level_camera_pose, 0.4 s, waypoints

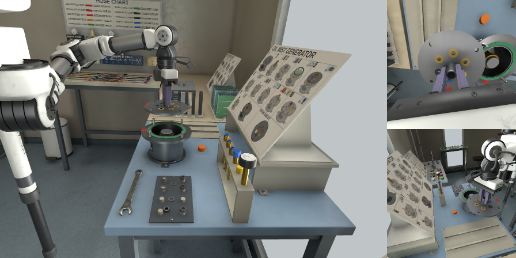R -88 234 784, 0 100 1, 38 1 -92, 21. Camera 1237, 2 40 92, 100 -5 0
R478559446500600501538501408021

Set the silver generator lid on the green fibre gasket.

R481556422500600500538500408000
